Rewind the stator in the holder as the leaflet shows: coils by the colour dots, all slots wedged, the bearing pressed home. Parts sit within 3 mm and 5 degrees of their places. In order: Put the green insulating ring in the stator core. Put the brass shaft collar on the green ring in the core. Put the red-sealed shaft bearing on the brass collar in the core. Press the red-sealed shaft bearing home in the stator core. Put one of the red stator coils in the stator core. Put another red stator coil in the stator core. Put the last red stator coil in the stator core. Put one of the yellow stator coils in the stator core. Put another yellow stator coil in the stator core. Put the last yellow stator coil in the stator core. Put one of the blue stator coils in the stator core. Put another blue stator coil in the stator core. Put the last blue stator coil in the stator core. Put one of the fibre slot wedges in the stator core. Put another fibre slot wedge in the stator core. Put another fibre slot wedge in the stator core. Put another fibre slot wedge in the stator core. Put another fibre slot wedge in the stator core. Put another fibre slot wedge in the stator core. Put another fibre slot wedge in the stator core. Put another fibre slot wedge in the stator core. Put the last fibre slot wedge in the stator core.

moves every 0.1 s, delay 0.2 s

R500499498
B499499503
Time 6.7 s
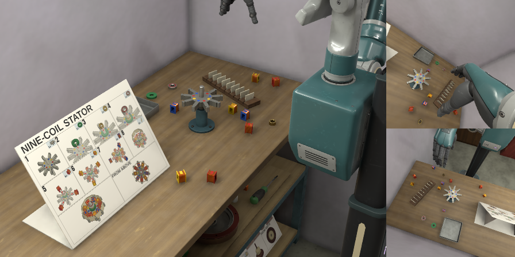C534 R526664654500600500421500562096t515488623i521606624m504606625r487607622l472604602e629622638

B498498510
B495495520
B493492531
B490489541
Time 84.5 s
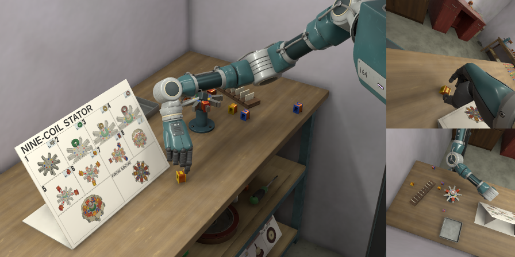C534 R484749578500600501528501404020t514522624i515572625m506543574r490541566l478540559e546699634

R501516499500499500500t501505500i500495500
R501512499
R501506499t500504500i500495500
Rt500504500i500495500
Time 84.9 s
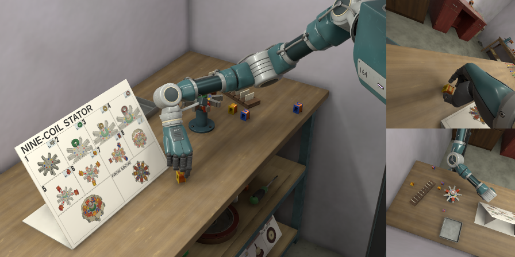C534 R483753578500600501529501404017t515525624i516570625m506543574r490541566l478540559e546700633

Ri500495500
Rt500501500i500497500
Rt500504499i500495499m500500499r500500499
Rt500510497i501490497m500500497r500500497l501500498
Rt501514496i502486495
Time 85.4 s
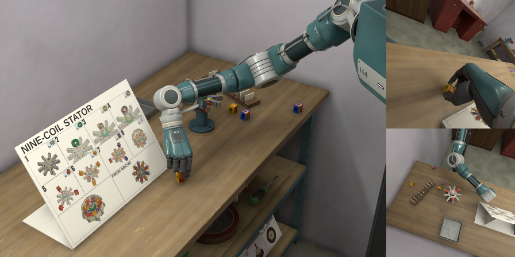C534 R483755578500600501529501404011t515528625i515564626m506543574r490541566l478540559e546701632

Rm500500497r500500497l501500497
R502498500t501515496i502486496m500500497r500500497
R503491501500502500500m500500497l500500498
R504482504500504500500m500500497r500500497l500500498
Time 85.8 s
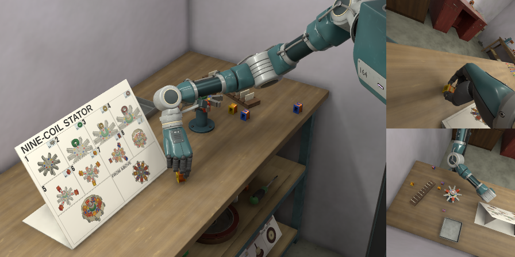C534 R483755578500600501529501404009t515529624i515563625m507543571r490541563l479540557e546701632

R509473512500508500500
R515468521500512501500m500500497r499500497l500501498
R520465528499515501500
R522465532499517501500m500500497r500501498l500501498
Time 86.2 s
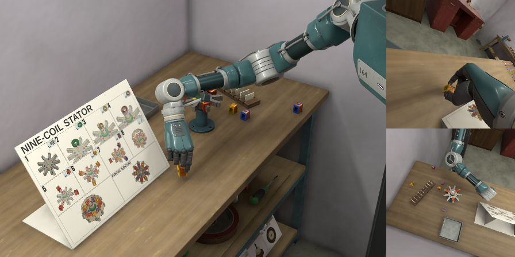C534 R485749580500600501523501403008t515530624i515563626m507544568r491541560l479540554e549700637

R523470535499518500500
R525477538499518500500
R527485541500517500500m500501498r500501499l500501499
R528491542500517500500
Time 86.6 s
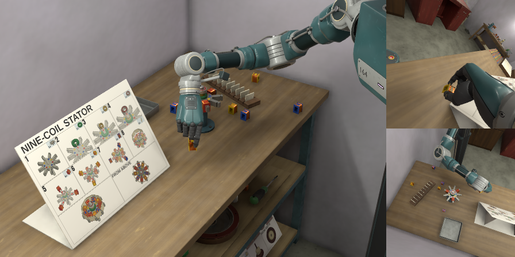C534 R493735593498600500500500400008t515530624i515563626m507544564r490541558l478541552e562695656

R528495542500517500500
R529498542500517501500r499501499
R529500542500517501500e557497513
R529501543500517501500
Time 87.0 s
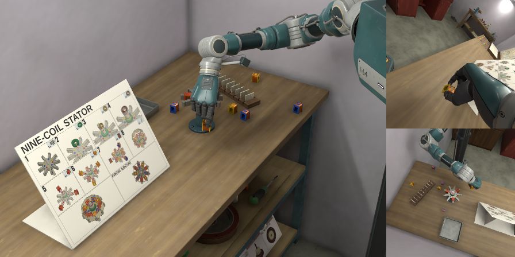C534 R504730611498600500475499403009t515530624i515563626m507545563r490542557l478542551e581686672

R526501542501517500500
R522501538501515500500
R511504529501510500500
R502506519
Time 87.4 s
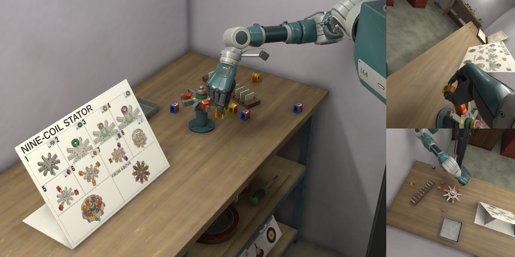C534 R516730628496600500452498412009t515530624i515563626m507545563r490543556l478542551e604686674

R497504509
hold
R500500499501501500500
hold
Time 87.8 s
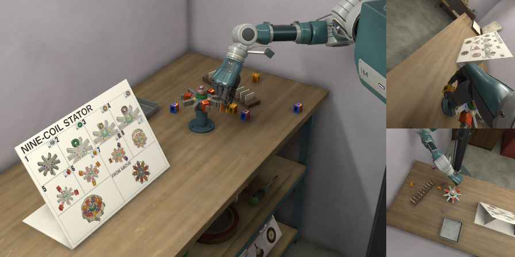C534 R518732637496600501444499417009t515530624i515563626m507545563r490543556l478542551e611687673

R501500499500500500500
R501500499
hold
hold
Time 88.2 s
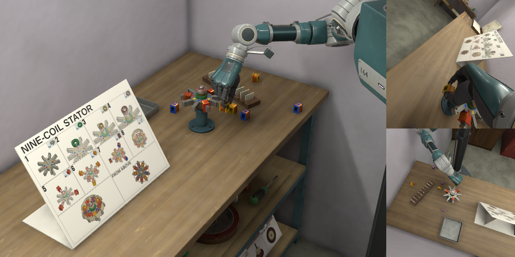C534 R518732637496600502444499417009t515530624i515563626m507545563r490543556l478542551e611687673

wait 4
R500500499
R499500500
R498499501
R497499502
R496499502501500501500
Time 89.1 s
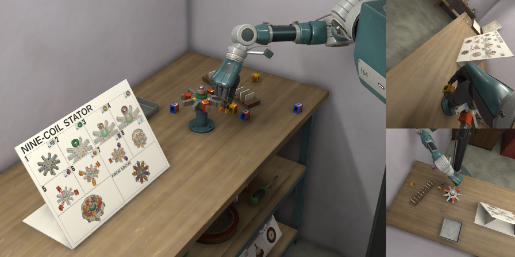C534 R518732638496600501444499417009t515530624i515563626m507545563r490543556l478542551e611687673

R496500502
R496500502
R496499502
R496499502
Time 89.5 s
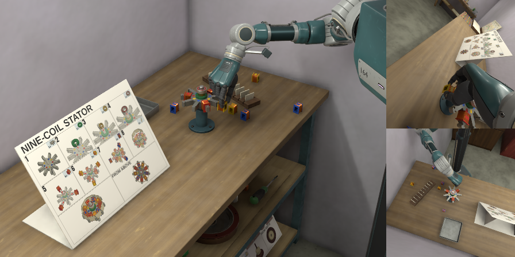C534 R516732639495600502444499417009t515530624i515563626m507545563r490543556l478542551e609687673

R496499502
R496500502
R496500502
R496500502
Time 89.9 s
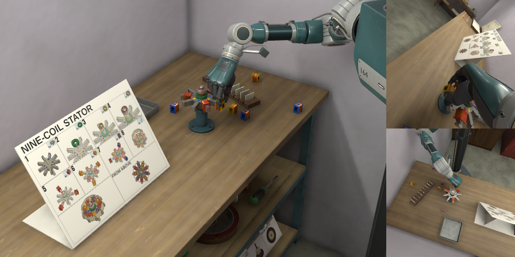C534 R514732640495600502444499417009t515530624i515563626m507545563r490543556l478542551e608687674

R496499502
R495499502
R495499502
R496499502
